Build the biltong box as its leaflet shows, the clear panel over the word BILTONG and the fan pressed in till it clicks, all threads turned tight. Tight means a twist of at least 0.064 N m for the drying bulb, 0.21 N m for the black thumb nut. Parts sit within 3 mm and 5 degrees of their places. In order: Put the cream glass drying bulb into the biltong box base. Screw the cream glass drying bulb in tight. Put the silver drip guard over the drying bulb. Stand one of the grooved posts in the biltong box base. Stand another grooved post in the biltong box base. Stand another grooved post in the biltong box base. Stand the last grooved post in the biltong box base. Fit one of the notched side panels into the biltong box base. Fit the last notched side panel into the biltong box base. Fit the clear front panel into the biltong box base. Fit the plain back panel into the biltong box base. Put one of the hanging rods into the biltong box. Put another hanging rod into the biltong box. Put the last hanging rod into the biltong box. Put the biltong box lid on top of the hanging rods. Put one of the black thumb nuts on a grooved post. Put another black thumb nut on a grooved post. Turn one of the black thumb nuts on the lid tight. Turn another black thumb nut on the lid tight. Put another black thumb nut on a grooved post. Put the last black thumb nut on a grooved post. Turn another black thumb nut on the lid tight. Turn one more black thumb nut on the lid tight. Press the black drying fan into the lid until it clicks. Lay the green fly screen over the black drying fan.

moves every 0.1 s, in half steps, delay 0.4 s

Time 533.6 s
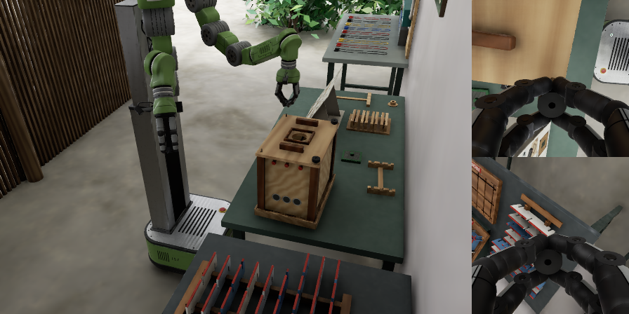C533 R446660517509582444488557581000t519491647i518505647m482505647r482490647e431649617 L548683639500600500404500528000t519509647i518494647m482494647r482509647e501648694

R572520561512432532500 L495530505
R582524567512422534500e521490511 L499518504
R586526566512418534500e524494505
R586526566512418532500e527496500
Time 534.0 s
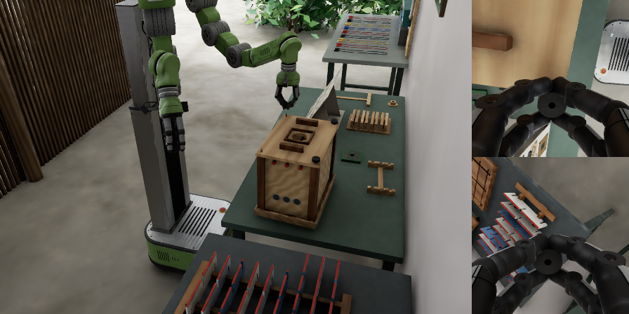C533 R452661520511584448470553579000t519491647i518505647m482505647r482490647e432649618 L548687640500600500404500528000t519509647i518494647m482494647r482509647e500650694

R586526566511418530500e527492502
R584524566511416528500e529492499
R584524568510414526500e531486499 L497498503e502500500
R584524568510414524500
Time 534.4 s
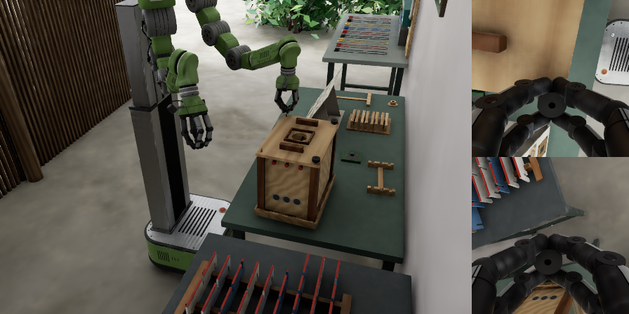C533 R469667534514591462422534552000t519491647i518505647m482505647r482490647e436647621 L548690640500600500404500528000t519509647i518494647m482494647r482509647e500653695

R586524568511414522500
R586524568511414520500
R586526568511412520500
R584524566511414518500
